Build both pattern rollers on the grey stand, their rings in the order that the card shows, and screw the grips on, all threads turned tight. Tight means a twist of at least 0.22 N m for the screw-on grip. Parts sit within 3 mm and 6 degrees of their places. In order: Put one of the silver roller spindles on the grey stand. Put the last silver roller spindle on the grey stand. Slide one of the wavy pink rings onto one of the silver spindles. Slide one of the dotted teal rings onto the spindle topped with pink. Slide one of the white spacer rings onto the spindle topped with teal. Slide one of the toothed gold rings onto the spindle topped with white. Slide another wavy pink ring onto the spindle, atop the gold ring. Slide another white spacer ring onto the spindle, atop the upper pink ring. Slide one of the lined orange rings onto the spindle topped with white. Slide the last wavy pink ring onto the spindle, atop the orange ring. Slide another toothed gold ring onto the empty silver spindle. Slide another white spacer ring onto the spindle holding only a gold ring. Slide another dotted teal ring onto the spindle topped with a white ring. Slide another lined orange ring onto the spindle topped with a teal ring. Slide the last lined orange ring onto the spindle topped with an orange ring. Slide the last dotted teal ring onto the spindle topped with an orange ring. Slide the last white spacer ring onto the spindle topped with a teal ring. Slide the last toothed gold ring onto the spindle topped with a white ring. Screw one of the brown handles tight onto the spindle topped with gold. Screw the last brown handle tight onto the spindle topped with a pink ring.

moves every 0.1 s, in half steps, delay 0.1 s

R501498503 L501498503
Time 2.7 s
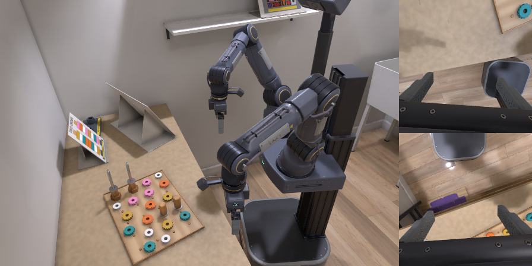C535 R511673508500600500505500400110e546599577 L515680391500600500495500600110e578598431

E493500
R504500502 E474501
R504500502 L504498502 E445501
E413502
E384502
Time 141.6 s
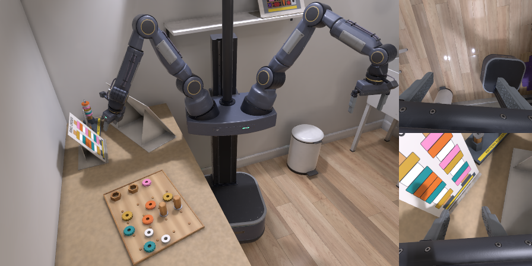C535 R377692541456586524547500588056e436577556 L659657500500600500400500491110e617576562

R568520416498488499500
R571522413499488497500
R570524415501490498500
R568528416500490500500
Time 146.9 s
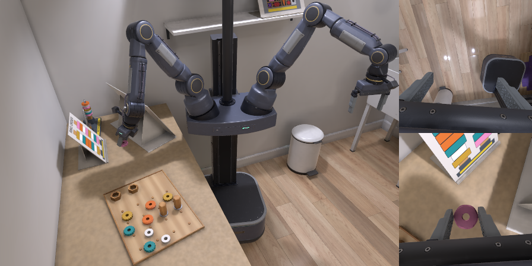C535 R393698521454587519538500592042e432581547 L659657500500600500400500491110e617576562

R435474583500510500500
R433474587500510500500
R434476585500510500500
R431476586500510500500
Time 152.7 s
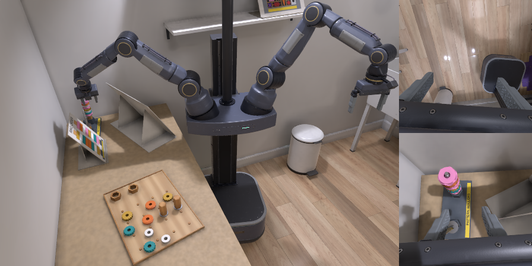C535 R336687597482587547594501534055e413596562 L659657500500600500400500491110e617576562

R568506428501540498500
R568506428500540500500
R567506429500538500500
R570510429498540499500
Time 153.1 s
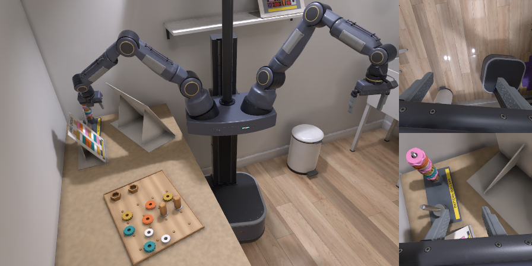C535 R349688582497586550600500506055e416593554 L659657500500600500400500491110e617576562

R567510429498540499500
R569510426499540497500
R568510428501538498500e507498483
R568512428500538500500
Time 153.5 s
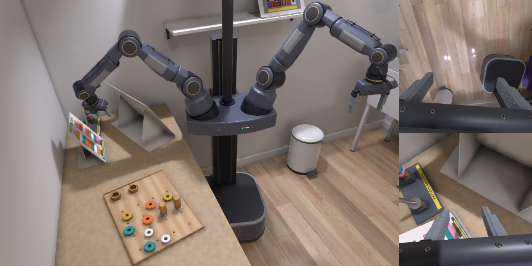C535 R364690567511587549597500478055e419592548 L659657500500600500400500491110e617576562

R569512426500540500500
R565510428498540499500
R566510427498540499500
R566510427498538499500
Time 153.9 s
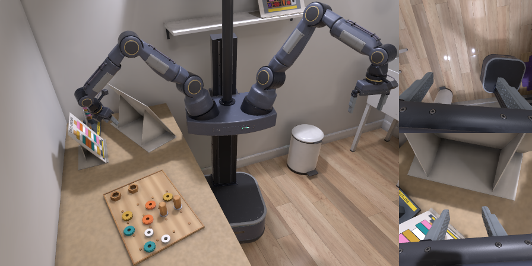C535 R378692551524587544587500451055e421591545 L659657500500600500400500491110e617576562

R567510425500540500500
R566510427500540500500
R566510427498540499500
R567510425498540499500
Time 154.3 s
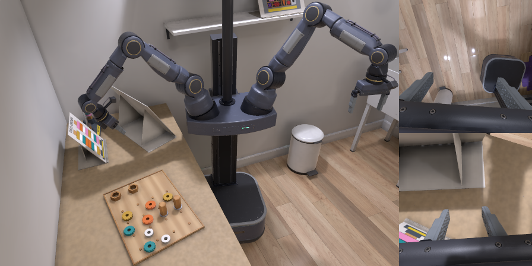C535 R392694535535587535570501429055e422591541 L659657500500600500400500491110e617576562

R566510424498540499500
R565510426500538500500
R566510424500538500500
R566510424498540499500
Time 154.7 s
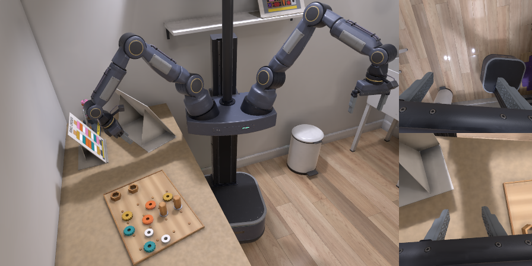C535 R406697519544587524547501412055e424590537 L659657500500600500400500491110e617576562

R562510427498540499500
R563510425498540499500
R564512423498540499500
R560514426500538500500
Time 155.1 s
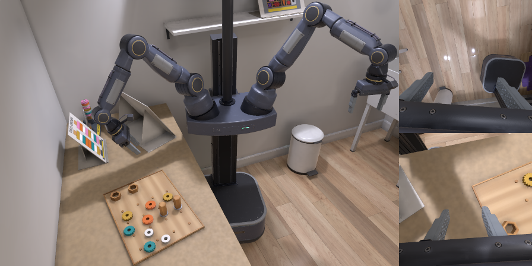C535 R419699502549586510520500402055e427590534 L659657500500600500400500491110e617576562

R560518426500538500500
R561522424498540499500
R559524427497540501500
R558526429499538502500
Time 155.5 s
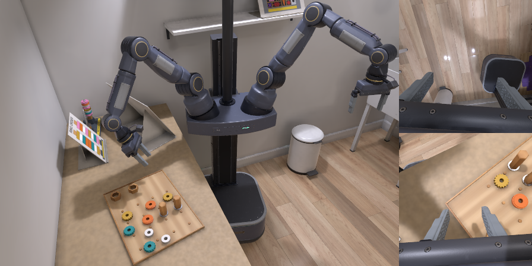C535 R432703486550586496491501400055e429591529 L659657500500600500400500491110e617576562

R558530429500538500500e506516472
R556532430498540499500
R554534433498540499500
R550536436499538502500
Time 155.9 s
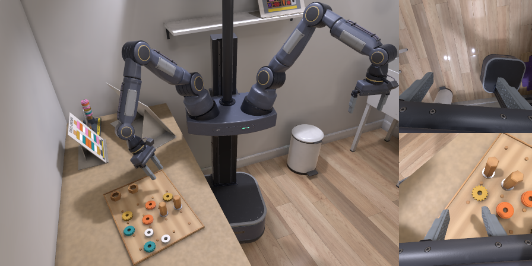C535 R444710471547587482464501407055e431594523 L659657500500600500400500491110e617576562

R545540442499536502500
R530534461497528501500
R515526481498520499500
R504514493
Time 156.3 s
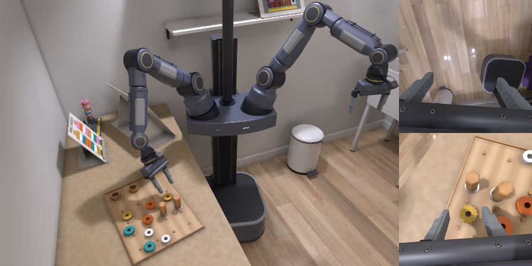C535 R454718459541587471442500419055e433599515 L659657500500600500400500491110e617576562

hold
hold
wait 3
R500498504
hold
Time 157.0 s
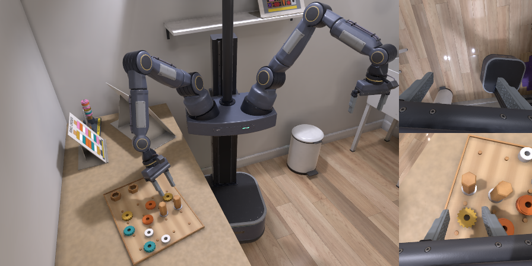C535 R454720458540586469438500421055e432601514 L659657500500600500400500491110e617576562

hold
hold
R497508501
R496518503
R496532503
